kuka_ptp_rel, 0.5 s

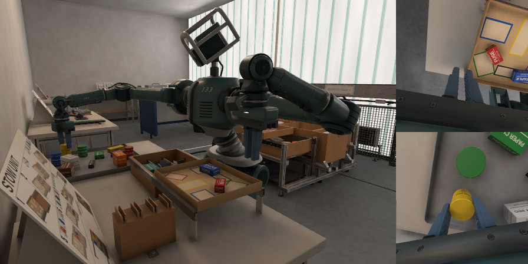R joints 98 47 -113 46 -74 82 -27, 567 -480 857, -1 0 -100, -41 91 0, 43. L joints 139 96 -113 117 -82 115 18, 303 447 985, 0 0 -100, -10 -100 0, 12. Torso joints 304. Base. Camera 769 824 1169, -60 -77 -21, -79 62 -1

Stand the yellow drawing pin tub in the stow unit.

R: PTP_REL {A1 13.92, A2 5.64, A3 -3.21, A4 24.16, A5 -0.22, A6 4.89, A7 17.33}
R: GRIP(36.7)
L: PTP_REL {A1 0.02, A2 -0.19, A3 0.01, A4 -0.09, A5 0.11, A6 0.02, A7 0.09}
